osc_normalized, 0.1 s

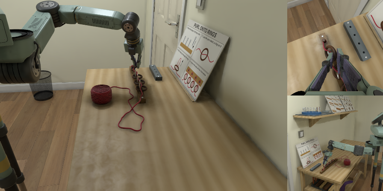R 768 118 80, 33 27 -90, 66 -75 1, 10. Base. Camera 194 -746 462, 51 71 -49, 82 -57 4

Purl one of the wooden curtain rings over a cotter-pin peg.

[-0.022, 0.018, 0.013, -0.074, -0.081, 0.010, 1.00, 0.000, 0.000, 0.000]
